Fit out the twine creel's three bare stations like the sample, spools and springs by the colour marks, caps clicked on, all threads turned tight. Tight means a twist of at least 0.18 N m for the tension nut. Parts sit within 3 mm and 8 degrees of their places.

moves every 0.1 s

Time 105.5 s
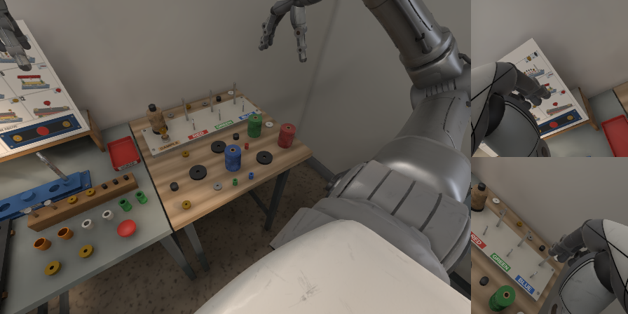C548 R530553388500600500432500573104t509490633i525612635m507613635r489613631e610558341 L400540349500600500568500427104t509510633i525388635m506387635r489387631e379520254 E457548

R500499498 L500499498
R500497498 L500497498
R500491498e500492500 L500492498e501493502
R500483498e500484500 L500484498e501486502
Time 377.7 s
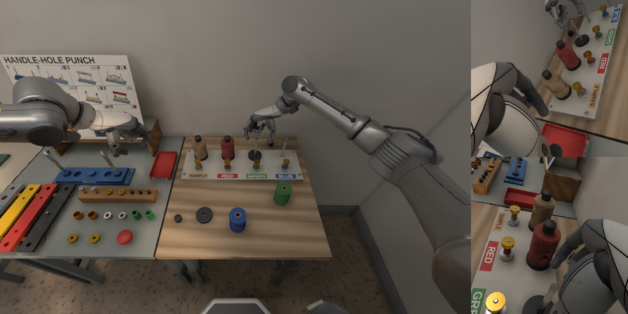C548 R522635389489595470406500535042t512511630i516591631m507547580r489544571e594587322 L425611353501600500429500430024t515477622i517421624m507453580r489457571e355529272 E500548

R517484463503502499500
R520491453504502499500
R522497448505502498500
R521502447505502498500
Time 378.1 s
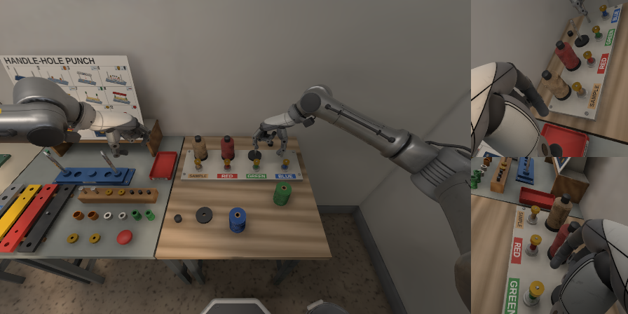C548 R529632371491597478407500538042t512511630i516591631m507547580r489544571e614588311 L425611354500600500429500430024t515477622i517421624m507453580r489457571e354529272 E500548

R521508448504502498500
R521512449504502498500
R520513452504502498500
R518514456504502499500
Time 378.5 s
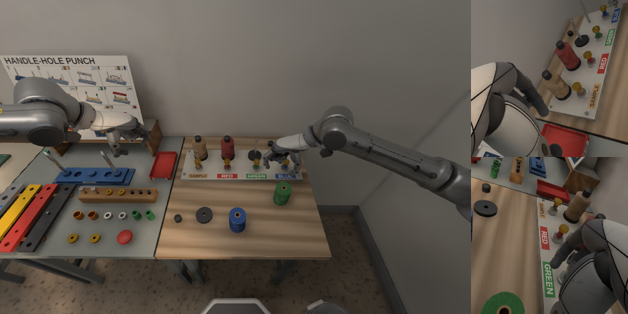C548 R538636352494599485409500541042t512511630i516591631m507547580r489544571e629590295 L425611354500600500429500430024t515477622i517421624m507453580r489457571e354529272 E500548

R514515466503501499500
R509515476502501499500
R504510487
R502504494
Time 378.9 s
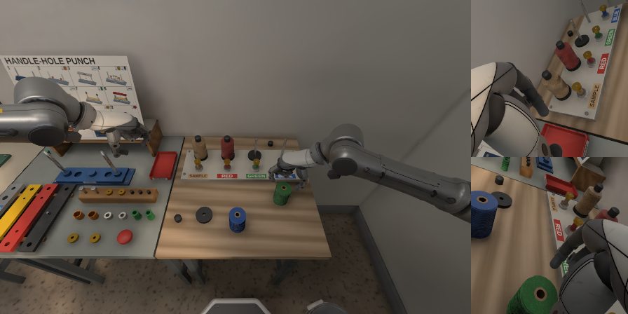C548 R541641344494599488409500542042t512511630i516591631m507547580r489544571e635592285 L425611354500600500429500430024t515477622i517421624m507453580r489457571e354529273 E500548

hold
hold
R500505499
R500510500
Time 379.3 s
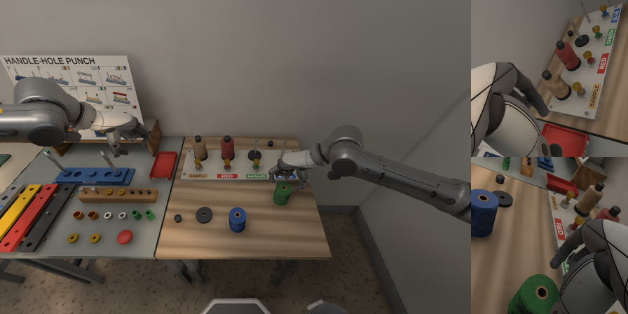C548 R541643343494599488409500542042t512511630i516591631m507547580r489544571e635592285 L425611354500600500429500430024t515477622i517421624m507453580r489457571e355529272 E500548

R500514499
R500513499
R500511499
R500507500
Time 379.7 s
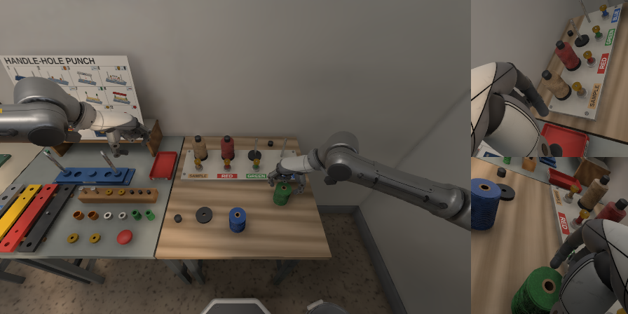C548 R541648343494599487409500542042t512511630i516591631m507547580r489544571e634595284 L425611354500600500429500430024t515477622i517421624m507453580r489457571e355529272 E500548

R500504499
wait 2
Rt501502498i500498498
Rt502505495i500494495
Rt502508493i500491493
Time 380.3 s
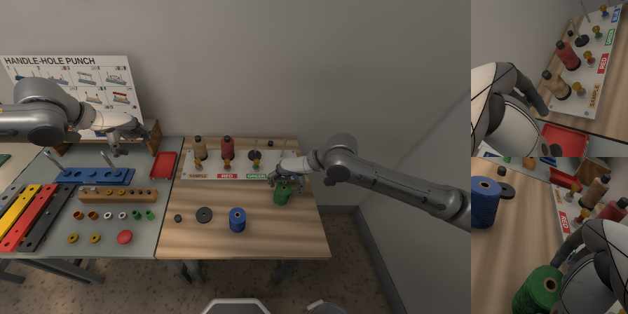C548 R541649343494599488409500542038t513513628i516588629m507547580r489544571e634596284 L425611354500600500429500430024t515477622i517421624m507453580r489457571e355529272 E500548

Rt502510494i500490495
Rt502510497i501490498
Rt499499503i500499500
Rt499503503i501495499m500500498r500500498
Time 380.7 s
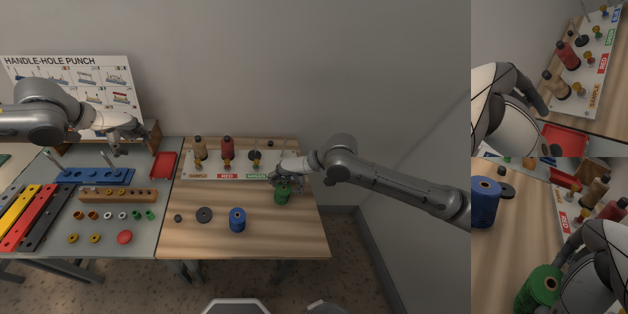C548 R541649343494599488409500542031t514517624i516582625m507547580r489544571e634596284 L425611354500600500429500430024t515477622i517421624m507453580r489457571e355529272 E500548

Rt500508501i501492498m500500496r500500497
Rt500511499r500500497
Rt500511498i501491497m500500497r500500497
Rt500510498m500500497r500500497
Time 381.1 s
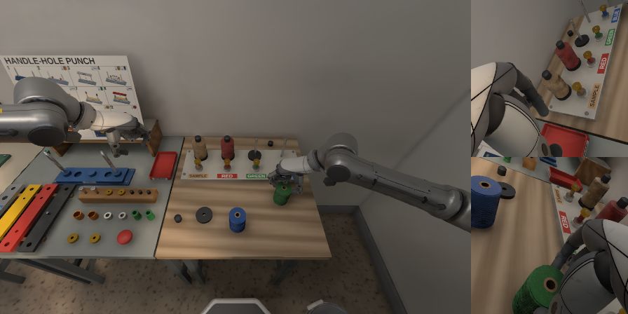C548 R541649343494599488409500542030t514518626i516581625m507547576r489544568e634596284 L425611354500600500429500430024t515477622i517421624m507453580r489457571e354529272 E500548

Rt500510498m500500497r500500497
Rt500510498m500500497r500500497
Rt500510498m500500497r500501497
Rt500510498m500500497r500501497
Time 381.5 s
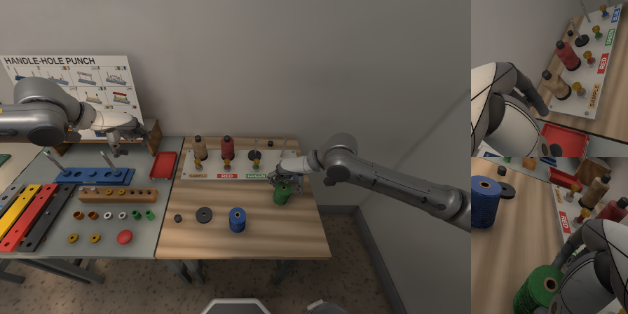C548 R541649343494599488409500542030t514518625i516581624m507547572r489544564e634596284 L425611354500600500429500430024t515477622i517421624m507453580r489457571e355529272 E500548

Rt500510498m500500497r500501497
Rt500510499m500501497r500501498
Rt500510499
R500499499t500510499r499502499
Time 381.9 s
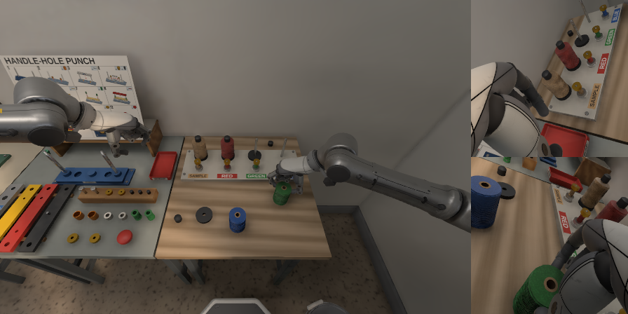C548 R541649343494599488409500542030t514518625i516581624m507548568r489545561e634596284 L425611354500600500429500430024t515477622i517421624m507453580r489457571e354529272 E500548

Rt500510498
Rt500510498
Rt500510498i501492498
Rt500510498
R500497499t500510499
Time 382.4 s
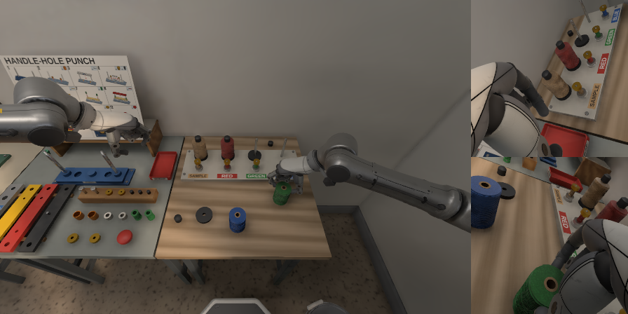C548 R541649343494599488409500542030t514518625i516581624m507548568r488547560e634596284 L425611354500600500429500430024t515477622i517421624m507453580r489457571e354529272 E500548

R500492499t500510499
R499485502t500510499
R497477507t500510498
R493470516t500510498
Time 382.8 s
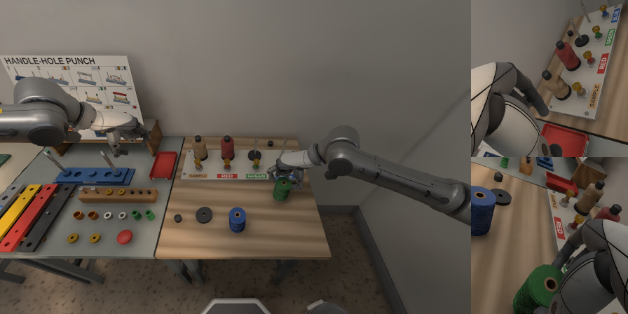C548 R540642345494599488409500542030t514518625i516581624m507548568r488547560e634594286 L425611354500600500429500430024t515477622i517421624m507453580r489457571e354529272 E500548

R490467525t499510498
R486466532t499510498 L500500499500499500500
R485467535t499510498
R484469537t499510498
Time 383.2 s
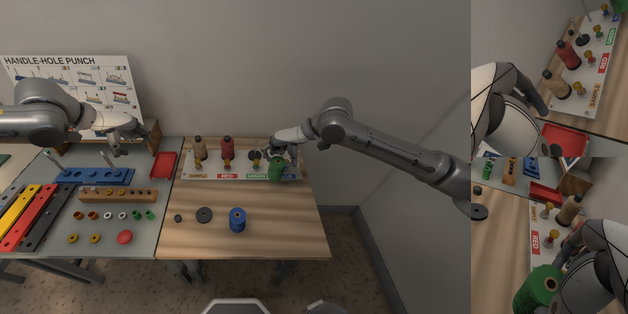C548 R534629359494599487409500542030t514518625i516581624m507548568r488547560e628588297 L425611354500600500429500429024t515477622i517421624m507453580r489457571e355529272 E500548

R484470538t499509498
R484472539500500500500t499509498
R484474540t499510499
R483476541t499510499
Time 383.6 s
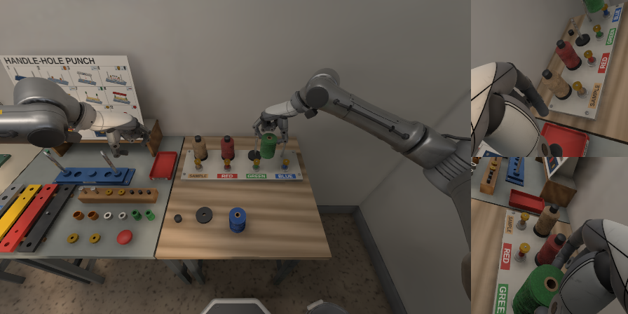C548 R528620373495599486409501542030t514518625i516581624m507548568r488547560e617583311 L425611354500600500430500429024t515477622i517421624m507453580r489457571e354529272 E500548

R483479540t499510499
R485484536t499510498
R487491530t499510498
R491498522t499510498
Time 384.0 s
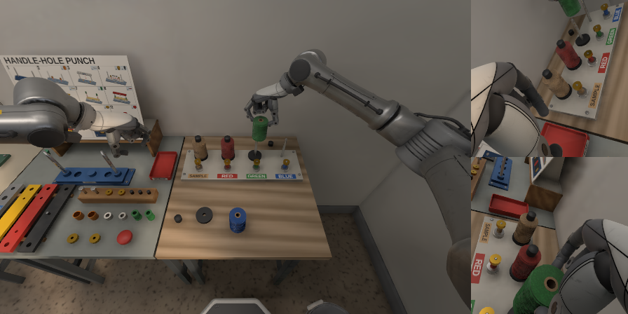C548 R522613389494599486409501542030t514518625i516581624m507548568r488547560e604578321 L425611353500600500430500429024t515477622i517421624m507453580r489457571e355529272 E500548

R495505513t499510498
R499507506t499510498
Rt499510498
Rt499509498
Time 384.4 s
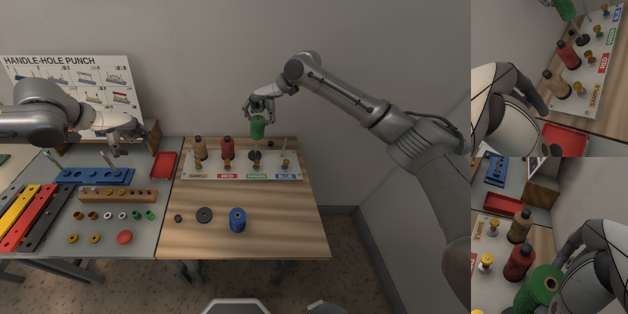C548 R520615393494599487409501542030t514518624i516581624m507548568r488547560e600578323 L425611353500600500430500429024t515477622i517421624m507453580r489457571e355529272 E500548

Rt499509498
R501499499t499509498
R501500499t499510499
R501503499t499510499
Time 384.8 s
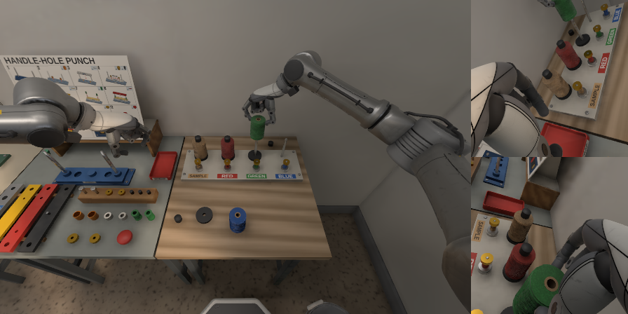C548 R520616393495599487409500542030t514518624i516581624m507548568r488547560e601578323 L425611353500600500430500429024t515477622i517421624m507453580r489457571e355529272 E500548

R502505499t499510499
R502505499t499510498
R501505499t499510498
R500506499t499510498
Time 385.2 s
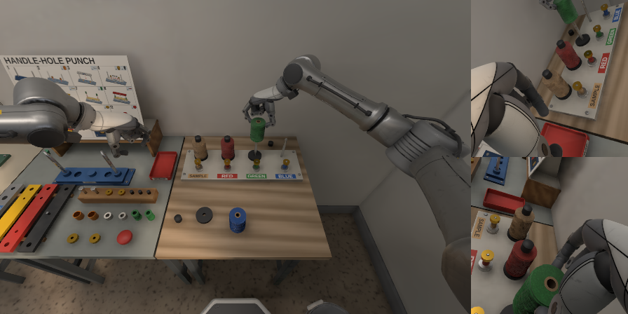C548 R520618393495599487409500542030t514518624i516581624m507548568r488547560e600580322 L425611353500600500430500429024t515477622i517421624m507453580r489457571e355529272 E500548

R500508499t499510498
R501511499t499509499
R501515499t499509499
R501519499t499509499
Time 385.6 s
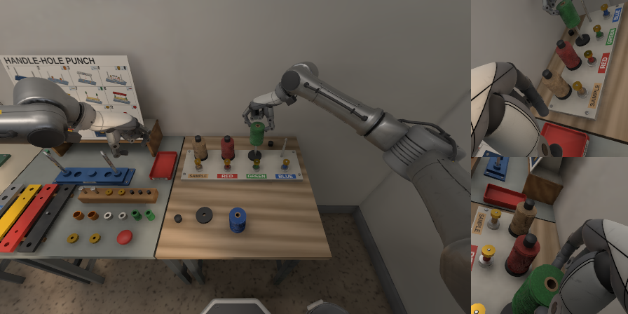C548 R520624393495599487409501542030t514518625i516581624m507548568r488547560e600582322 L425611353500600500430500429024t515477622i517421624m507453580r489457571e355529272 E500548

R501525499t499510498e496511498
R501532499t499510498e495514497
R501534499t498510498e494515497
R501529499t498510499
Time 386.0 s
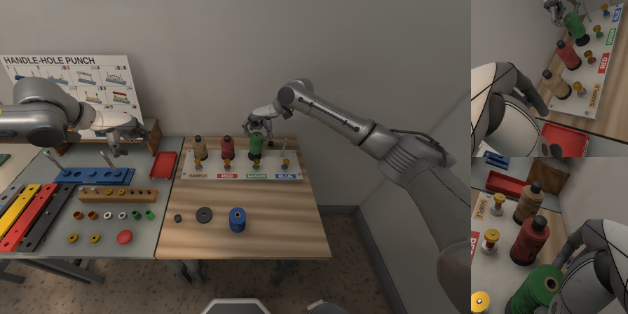C548 R520637393495599487409501542030t514518624i516581624m507548568r488547560e599587320 L425611354500600500430500429024t515477622i517421624m507453580r489457571e355529272 E500548

R501520499t498510499
R501513499t498510499
R501508499t498510498
Rt498510498
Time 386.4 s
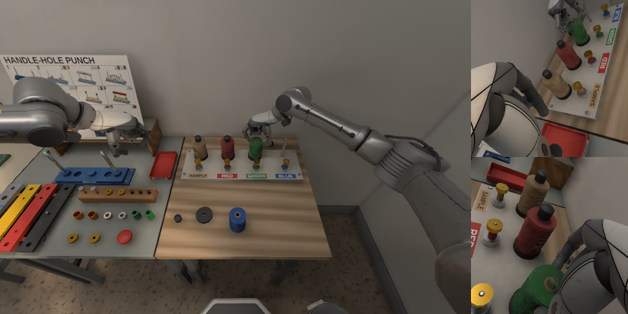C548 R521642393494599487409500542031t514518625i516581624m507548568r488547560e598591319 L425611354500600500430500429024t515477622i517421624m507453580r489457571e355529272 E500548

Rt499505499i501496499
Rt500500501i500500501
Rt500499501i500501500
Rt500499502
Rt500499502i500501500
Rt500500501i500501500
Rt499495505i500506505m500500501
Rt499495505i500507507m500499506r500498505
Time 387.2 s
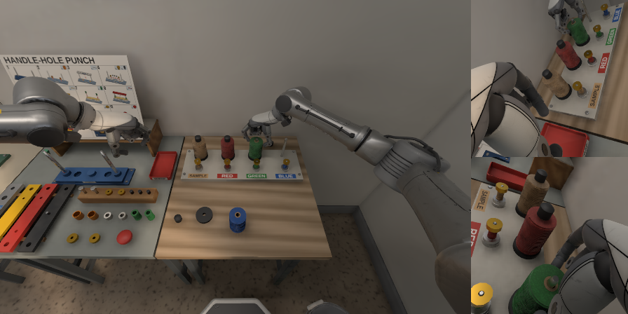C548 R521642393495599487409500542038t513513629i516587627m507548569r488547560e598591319 L425611353500600500430500429024t515477622i517421624m507453580r489457571e355529272 E500548

Rt499495503i500505505r500499505
Rt500499500m500500507r500499506
R500494499t501501498m500500506r501499506
R500486499m500500505
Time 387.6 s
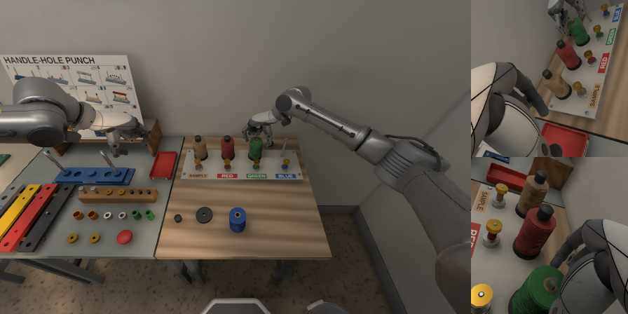C548 R520641393494599487409500542040t513512630i516590630m507547578r489545568e598590319 L425611353500600500430500429024t515477622i517421624m507453580r489457571e355529272 E500548

R502479500m500500503r500498504
R504478502m500500502r500499502
R508484506501502500500t501503497i500497497
R513493512502503499500t502506493i500493493
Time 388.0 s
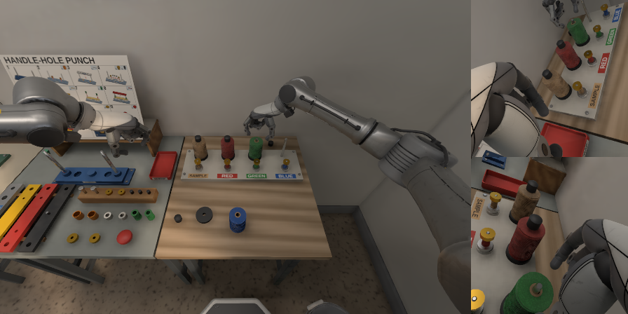C548 R522634395495599488410500544037t513514628i516588629m507547580r489543571e599587321 L425611354500600500430500429024t515477622i517421624m507453580r489457571e355529272 E500548

R519504518504505498500t502509494i500491494
R524515524505506498500t502510496i501490496
R528525527505507498500i500496499
R528532527505507498500i501496500
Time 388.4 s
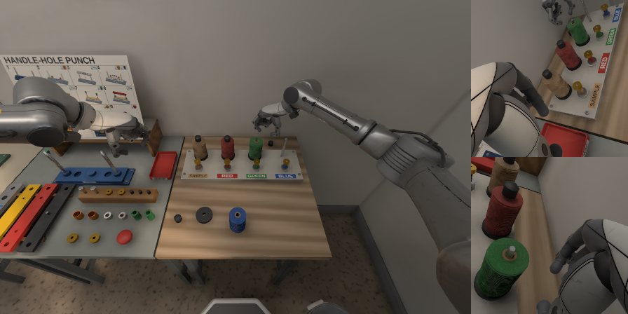C548 R532641406496600494414500551022t515525622i517578623m507547580r489543571e598588321 L425611354500600500430500429024t515477622i517421624m507453580r489457571e355529272 E500548

R525535524505506497500t498493504
R521535520504505497500t499496503i501495499m500500498r500500499
R515532514504504498500t500497499i500499500m500499500r500500501
R510527508t501502497m500500501
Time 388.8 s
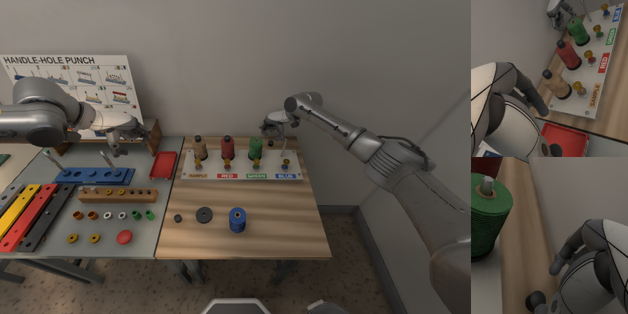C548 R540655414499600499417500556024t515521624i518575623m507547580r489543571e593592321 L425611353500600500430500429024t515477622i517421624m507453580r489457571e355529272 E500548

R505518503m500500501r500500501
R502508500t501503499
Ri500499500
Rt500505499i500495498m500500498r500500498
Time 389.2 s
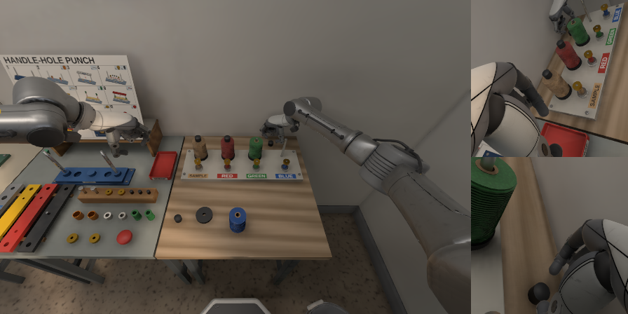C548 R540659415499600500418500557022t515523622i518575624m507547580r489543572e591594321 L425611353500600500430500429024t515477622i517421624m507453580r489457571e355529272 E500548

Rt501502500i499500500m499500500r500500499
R501501499t500502500i500499500m500500501
R501505499501501499500i500503501m500500501r500500501
R501508499
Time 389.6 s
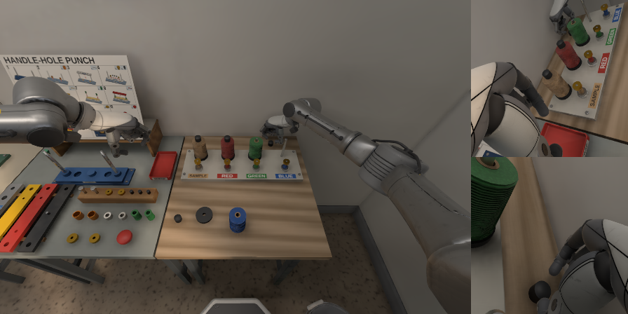C548 R540660415500600500418500557019t516526622i518575623m507547580r489543571e590594321 L425611353500600500430500429024t515477622i517421624m507453580r489457571e355529272 E500548

R501510498i500501500
R501509498
R501507498
R501504498
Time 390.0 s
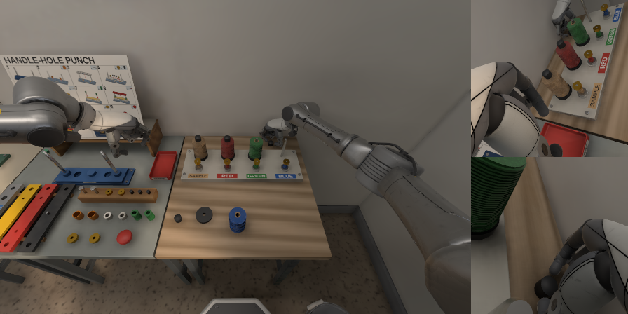C548 R541664415500600501418500557019t516526622i518575623m507547580r489543571e589596320 L425611353500600500430500429024t515477622i517421624m507453580r489457571e355529272 E500548

hold
hold
R500499499t500501500i500499500
Rt500504500i500496500
Rt501508500i500492500
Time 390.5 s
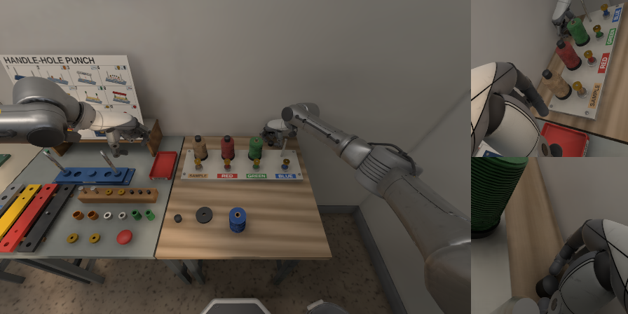C548 R541664415500600501418500557017t516527622i518574623m507547580r489543571e589596320 L425611353500600500430500429024t515477622i517421624m507453580r489457571e355529272 E500548

Rt502510500i501490500
Rt500502500i500498500
Rt500504499i501496498m500500498r500500498
Rt500506497i501493496m500500496r500500497
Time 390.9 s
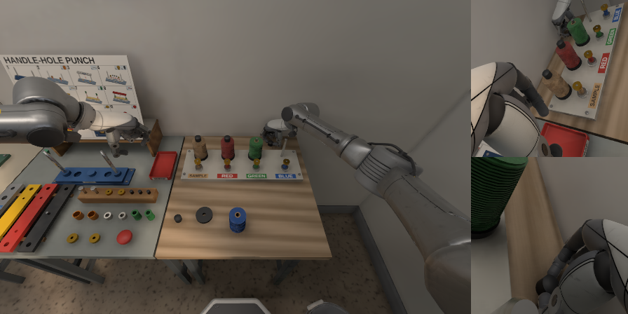C548 R541664415500600501418500557010t517532622i518569624m507547580r489543571e589596320 L425611353500600500430500429024t515477622i517421624m507453580r489457571e355529272 E500548

Rt500507498r500500497
Rt500508498i501493497m500500497r500500497
Rt500507499i501493498m500500497r500500497
Rt500507498m500500497r500500497
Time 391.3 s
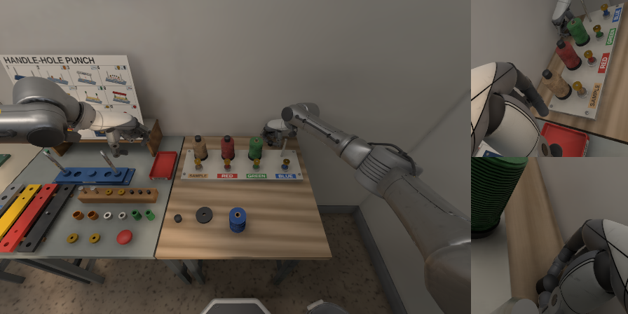C548 R541664415500600501418500557008t517533622i518568623m507547575r489544567e589596320 L425611353500600500430500429024t515477622i517421624m507453580r489457571e355529272 E500548

Rt500507498m500500497r500500497
Rt500507498m500500497r500501497
hold
R501495498t500507498m500500497r500501497
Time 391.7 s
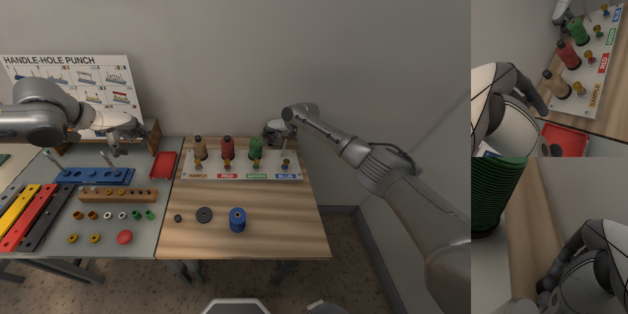C548 R541664415500600501418500557008t517533622i518568623m507547571r489544563e589596320 L425611353500600500430500429024t515477622i517421624m507453580r489457571e355529272 E500548

R501489498
R499479497e507489503
R497470495t500507498m500501498r500501499
R493461490
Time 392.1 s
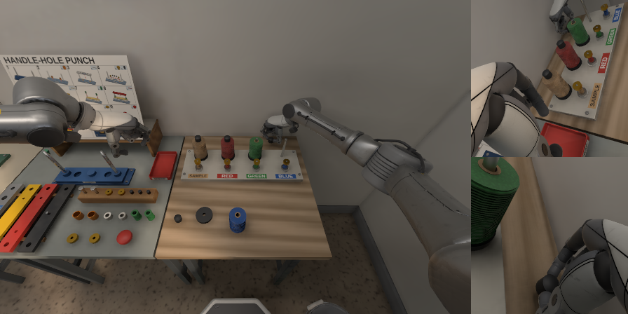C548 R540657414501600501418500557008t517533622i518568623m507547569r489545561e593593320 L425611353500600500430500429024t515477622i517421624m507453580r489457571e355529272 E500548

R487457484
R481457478
R478460474
R476465471
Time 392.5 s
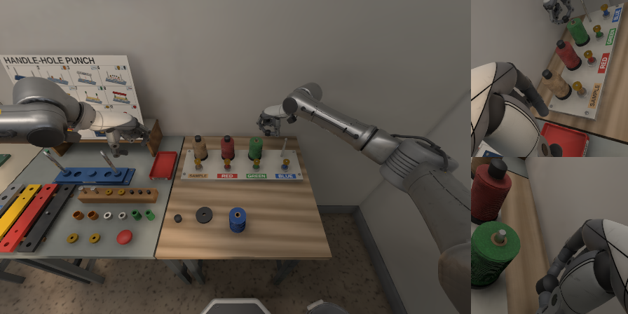C548 R534642408501600501418500557009t517533622i518568623m507548568r489546561e601589318 L425611353500600500430500429024t515477622i517421624m507453580r489457571e355529272 E500548

R475469471
R476477473
R480484477
R486493483
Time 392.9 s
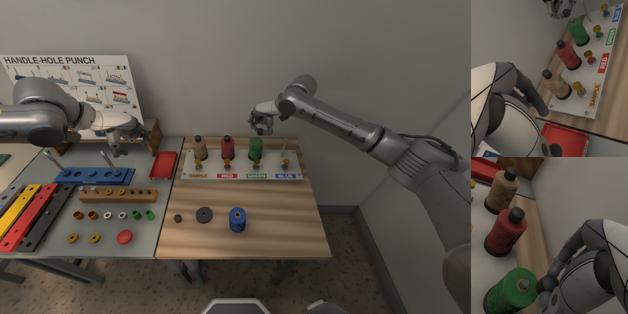C548 R524631397501600501418500557009t517533622i518568623m507548568r489546561e604588318 L425611354500600500430500429024t515477622i517421624m507453580r489457571e355529272 E500548

R491499488
R496501493
hold
hold
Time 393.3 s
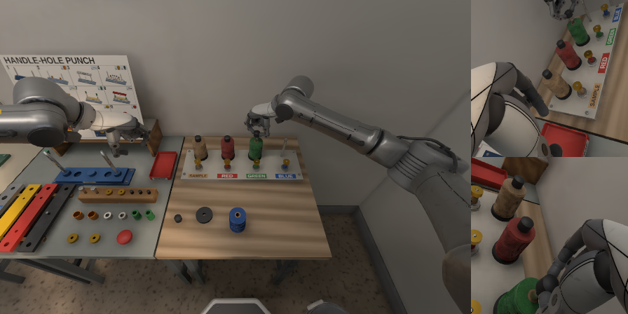C548 R521630393500600501418500557009t517533622i518568623m507548568r489546561e604589317 L425611354500600500430500429024t515477622i517421624m507453580r489457571e355529272 E500548

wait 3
R501500499
hold
hold
R501499499
hold
hold
R501501499
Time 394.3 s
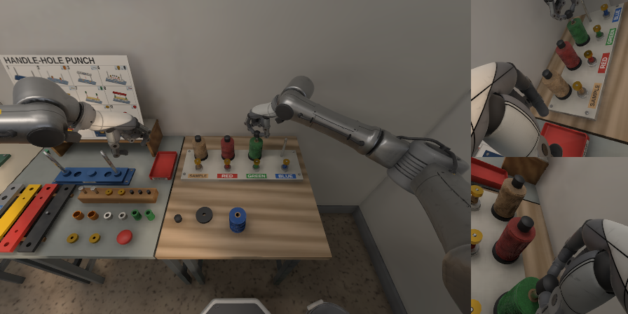C548 R521631393500600501418500557009t517533622i518568623m507548568r489546561e604589317 L425611354500600500430500429024t515477622i517421624m507453580r489457571e355529272 E500548

R501504499
R501505499
R501505499
R501505499
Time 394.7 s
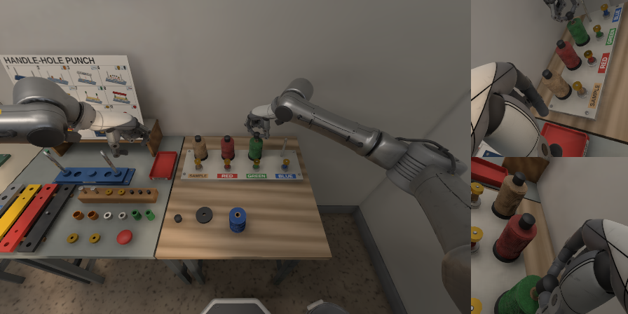C548 R521632393500600501418500557009t517533622i518568623m507548568r489546561e603590317 L425611354500600500430500429024t515477622i517421624m507453580r489457571e355529272 E500548

R501507499
R501507499
R501506499
R501503499
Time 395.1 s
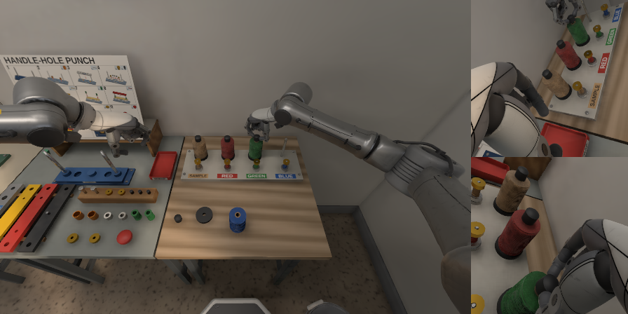C548 R521636393500600500418500557009t517533622i518568623m507548568r489546561e603591316 L425611354500600500430500429024t515477622i517421624m507453580r489457571e355529272 E500548

hold
hold
hold
R501500499t501510497i502490496m500501501r500501500
R501501499t501518494i503483492m500500502r500500501
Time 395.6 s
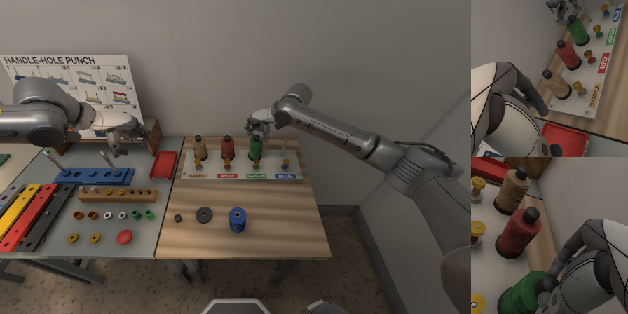C548 R521636393500600501418500557009t517533622i518568623m507548568r489546561e603592316 L425611354500600500430500429024t515477622i517421624m507453580r489457571e355529272 E500548

R501502499t502525490i505476487m500500501
R501503499t502525490
R501504499t502526490i505476487m500500499r500501499
R500505499t502525490
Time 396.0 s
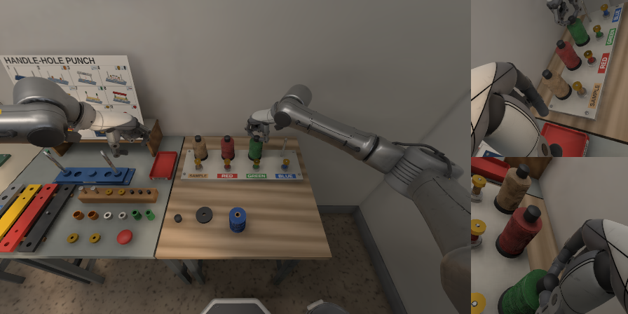C548 R521637393500600501418500557007t517534621i518567623m507548569r489546561e603592316 L425611354500600500430500429024t515477622i517421624m507453580r489457571e355529272 E500548

R500506499t502525490
Rt502525491m500501499 L501499500
R501505499t502525491
Rt502525491
R501503499t502525491
